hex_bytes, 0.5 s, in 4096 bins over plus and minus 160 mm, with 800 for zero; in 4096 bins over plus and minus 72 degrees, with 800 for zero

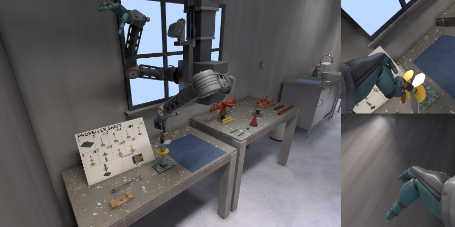R -258 -85 925, -31 57 -76, -33 -81 -48, 96, tips 15 -12 123, 21 106 124, 4 106 125, -13 107 122. L -78 574 1100, -1 100 1, 44 1 -90, 13, tips 18 -27 106, 18 -67 108, 7 -43 74, -10 -40 66. Base. Camera 851, -1 37 93, 100 3 0

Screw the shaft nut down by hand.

8008008008008008000008008008008008008008008008008008008008167F97FD7FF80B6FCDDB800800800800800800800800800800800800800800800
